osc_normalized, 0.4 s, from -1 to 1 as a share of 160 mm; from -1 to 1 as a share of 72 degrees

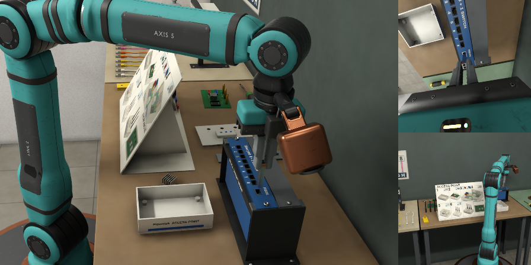R 615 65 209, 0 0 -100, 75 66 0, 10. Base. Camera 847 -574 660, -43 74 -51, 85 53 5

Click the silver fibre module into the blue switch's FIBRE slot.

[0.003, -0.001, -0.063, 0.000, 0.000, 0.000, 1.00, 0.000, 0.000, 0.000]
